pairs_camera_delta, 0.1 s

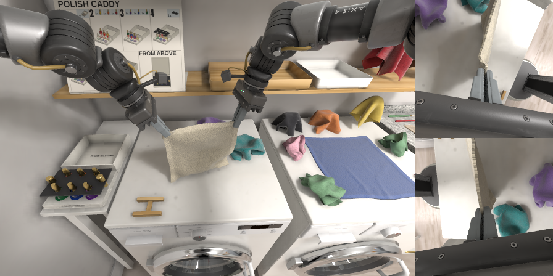R 92 -50 560, -29 77 58, -25 -64 72, 3. L -124 -19 514, 42 60 68, 25 64 -73, 4. Base. Head -3 41. Camera 557, 0 -75 -66

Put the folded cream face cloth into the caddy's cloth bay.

R: position x=+6 y=+28 z=-3 rotation rx=+1.0 ry=-0.3 rz=+0.4 grip=-3 | L: position x=+5 y=+28 z=-3 rotation rx=+0.8 ry=+0.0 rz=+0.4 grip=-2 | head pan=+0.1 tilt=-0.1
